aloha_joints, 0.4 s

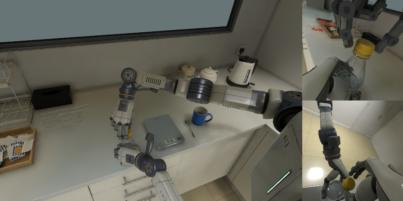R joints 81 3 -45 18 82 -94 -89, 554 -59 218, 0 0 -100, -18 98 0, 39, tips 15 20 124, 24 74 125, 6 74 125, -10 40 66, -21 39 60. L joints 27 5 -45 76 -9 -36 102, 560 -78 96, 35 -73 -59, -90 -44 1, 39, tips 15 -20 124, 21 -72 125, 4 -78 125, -13 -82 121, -28 -88 110. Torso joints 740. Camera 309 338 754, 28 -73 -63, -92 -39 5
[0.468, 0.084, -0.784, 1.329, -0.157, -0.637, 1.786, 0.41, 0.015, -0.020, 0.124, 0.021, -0.072, 0.125, 0.004, -0.078, 0.125, -0.013, -0.082, 0.121, -0.028, -0.088, 0.110, 1.410, 0.061, -0.778, 0.310, 1.429, -1.636, -1.552, 0.40, 0.015, 0.020, 0.124, 0.024, 0.074, 0.125, 0.006, 0.074, 0.125, -0.010, 0.040, 0.066, -0.021, 0.039, 0.060, 0.740]

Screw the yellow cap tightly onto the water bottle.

[0.468, 0.085, -0.785, 1.332, -0.154, -0.640, 1.785, 0.26, 0.017, -0.050, 0.115, 0.020, -0.057, 0.122, 0.005, -0.066, 0.122, -0.012, -0.077, 0.121, -0.028, -0.089, 0.110, 1.422, 0.047, -0.781, 0.282, 1.423, -1.634, -1.562, 0.33, 0.015, 0.024, 0.124, 0.024, 0.070, 0.125, 0.006, 0.070, 0.125, -0.010, 0.040, 0.066, -0.021, 0.039, 0.059, 0.740]
